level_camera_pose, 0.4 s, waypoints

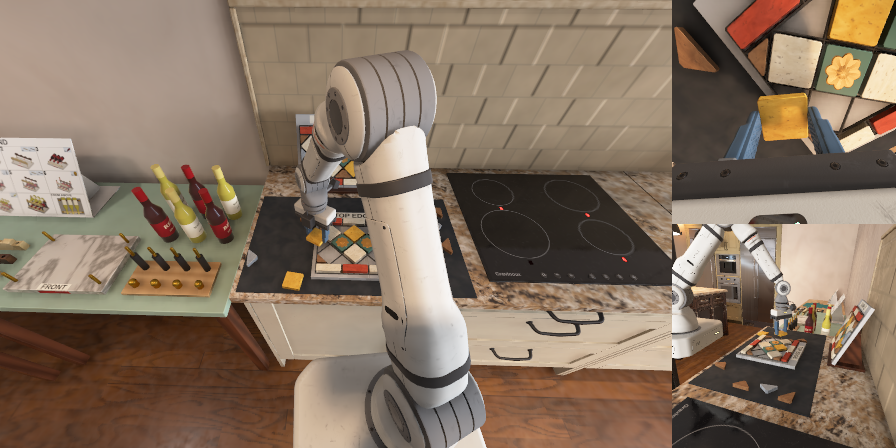R -58 628 515, 0 100 1, 85 1 -53, 49. Base. Camera 1603, 0 75 66, 100 0 0
R486657379500600501585501447049 B500500500

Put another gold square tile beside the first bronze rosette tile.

R495658369500600501569501427039
